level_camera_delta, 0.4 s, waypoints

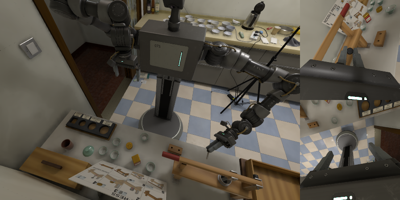R -112 472 541, 0 100 0, -95 0 32, 110. L 332 733 256, -83 34 -44, -2 77 64, 18. Base. Camera 924, 1 78 63, 100 -1 0

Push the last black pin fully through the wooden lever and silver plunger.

R500500500 L571469465445504503482 B500500500
